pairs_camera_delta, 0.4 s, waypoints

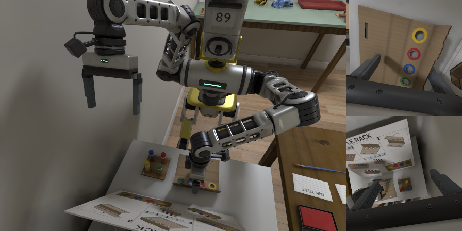R -145 -23 446, -6 93 36, -97 -14 20, 110. L 88 229 689, 2 69 72, -19 71 -68, 101. Base. Camera 689, -2 -69 -72

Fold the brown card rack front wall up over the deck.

R: position x=+0 y=+0 z=+0 | L: position x=+2 y=+17 z=+16 rotation rx=+1.0 ry=-0.1 rz=+0.0 grip=-4 | base forward=+0 left=+0 turn_left=+0.0
